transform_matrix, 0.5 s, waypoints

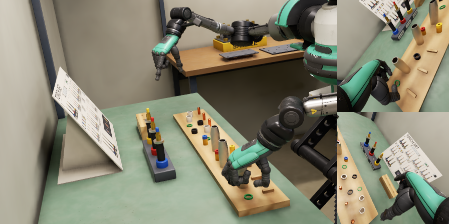R 530 -288 183, 0 0 -100, 86 51 0, 70, tips 15 -11 123, 16 105 124, 6 42 78, -9 40 66, -21 39 60. L 485 316 25, 0 0 -100, -87 50 0, 16, tips 17 -25 106, 17 -69 107, 6 -44 74, -10 -40 66, -22 -39 60. Base. Camera 774 1106 519, -15 -93 -32, -97 20 -12
right matrix: -0.511 0.860 -0.002 0.530 0.860 0.511 0.001 -0.288 0.002 -0.001 -1.000 0.183; gripper: 0.070; thumb: 0.015 -0.011 0.123; index: 0.016 0.105 0.124; middle: 0.006 0.042 0.078; ring: -0.009 0.040 0.066; little: -0.021 0.039 0.060
left matrix: -0.495 -0.869 0.002 0.485 -0.869 0.495 0.003 0.316 -0.003 0.000 -1.000 0.025; gripper: 0.016; thumb: 0.017 -0.025 0.106; index: 0.017 -0.069 0.107; middle: 0.006 -0.044 0.074; ring: -0.010 -0.040 0.066; little: -0.022 -0.039 0.060
base: 0.000 0.000 0.000

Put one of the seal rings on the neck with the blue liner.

right gripper: 0.071; thumb: 0.015 -0.012 0.124; index: 0.015 0.105 0.124; middle: 0.006 0.044 0.075; ring: -0.010 0.040 0.066; little: -0.022 0.039 0.059
left matrix: -0.495 -0.869 0.002 0.486 -0.869 0.495 0.003 0.317 -0.003 0.000 -1.000 0.017; gripper: 0.014; thumb: 0.017 -0.028 0.106; index: 0.017 -0.067 0.107; middle: 0.006 -0.044 0.073; ring: -0.010 -0.040 0.064; little: -0.021 -0.039 0.059
